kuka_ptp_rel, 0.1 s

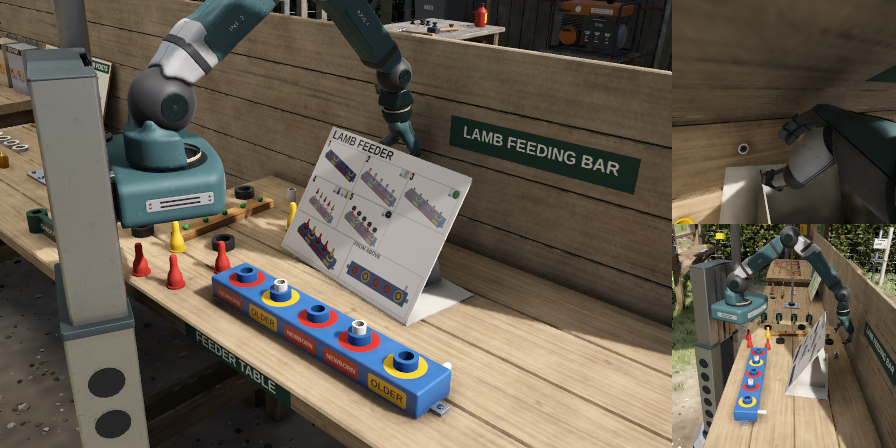R joints -13 42 96 33 36, 578 150 164, -42 27 -87, 82 -29 -49, 55, tips 15 12 125, 24 82 125, 6 82 125. Torso joints 768. Base. Camera -115 -1167 698, 36 84 -41, 92 -39 1

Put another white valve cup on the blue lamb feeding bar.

PTP_REL {A1 -1.10, A2 2.52, A3 -1.14, A4 -0.89, A5 0.19}
GRIP(55.7)
